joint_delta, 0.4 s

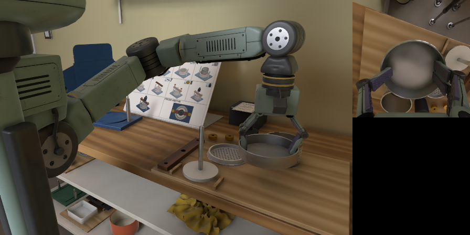R joints 2 111 79 98 68 97 67, 507 -403 94, 0 0 -100, -18 98 -1, 101. Torso joints 577. Base. Camera -60 -438 356, 85 41 -33, 43 -90 0

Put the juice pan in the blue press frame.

R344497445559481527534501 B500500500
